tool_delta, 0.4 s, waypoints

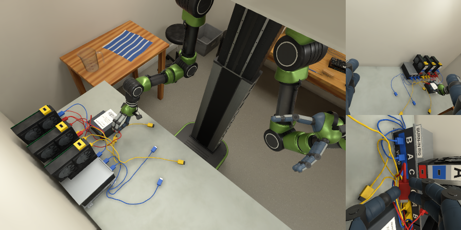R -209 933 522, -47 56 -69, -37 -83 -42, 10, tips 0 -12 144, 12 16 146, -12 14 146. L 364 509 262, -91 29 -29, -38 -34 86, 126, tips 0 75 145, 12 -74 147, -12 -74 147. Base. Camera 1934, 6 83 55, 100 -7 0

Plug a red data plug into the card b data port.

R494537534517529412490t500529484i500473487m500474487 L500500500 B500500500
